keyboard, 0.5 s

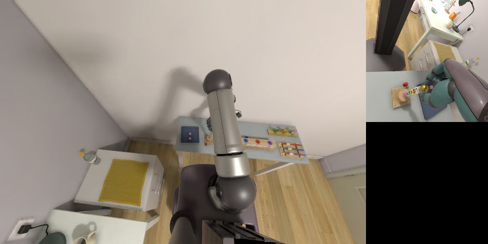R 211 807 432, 1 100 0, -68 0 -73, 6, tips 14 31 124, 17 59 125, 7 44 71, -10 40 63, -21 39 57. Base. Head 5 59. Camera 997, 0 85 52, 100 0 0

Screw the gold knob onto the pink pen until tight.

> e56 x6 thumb 0 0 1 index 1 -2 1 middle 0 0 -5 ring 0 0 -4 little 0 1 -3
